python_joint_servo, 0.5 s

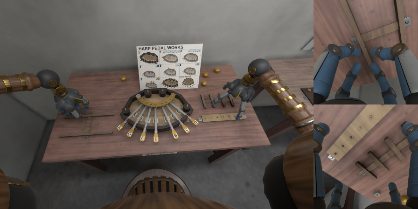R joints 86 56 -92 109 57 -99 19, 549 -498 89, 0 0 -100, 100 2 0, 195, tips 0 -110 179, 110 0 179, 0 110 179, -110 0 179. L joints 69 93 -122 113 -100 59 -110, 553 421 87, 0 -1 -100, -91 -41 0, 38, tips 0 29 179, 29 0 179, -1 -29 178, -28 0 179. Torso joints 425. Base. Head -4 58. Camera 104 -5 834, 52 -4 -85, -8 -100 0
right.servo_j([1.505, 0.975, -1.598, 1.896, 0.991, -1.722, 0.326])
right.gripper.move(0.195)
right.move_thumb(0.000, -0.110, 0.179)
right.move_index(0.110, 0.000, 0.179)
right.move_middle(0.000, 0.110, 0.179)
right.move_ring(-0.110, 0.000, 0.179)
left.servo_j([1.204, 1.631, -2.125, 1.971, -1.746, 1.030, -1.920])
left.gripper.move(0.038)
left.move_thumb(0.000, 0.029, 0.179)
left.move_index(0.029, 0.000, 0.179)
left.move_middle(-0.001, -0.029, 0.178)
left.move_ring(-0.028, 0.000, 0.179)
torso.move(0.425)
base.move(0.000, 0.000, 0.000)
head.move(-0.076, 1.013)

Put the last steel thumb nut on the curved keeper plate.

right.servo_j([1.502, 0.980, -1.590, 1.902, 0.999, -1.731, 0.331])
left.servo_j([1.210, 1.636, -2.114, 1.978, -1.739, 1.038, -1.923])
left.move_thumb(0.000, 0.028, 0.179)
left.move_index(0.028, -0.001, 0.179)
left.move_middle(0.000, -0.029, 0.178)
left.move_ring(-0.028, 0.001, 0.178)
torso.move(0.409)
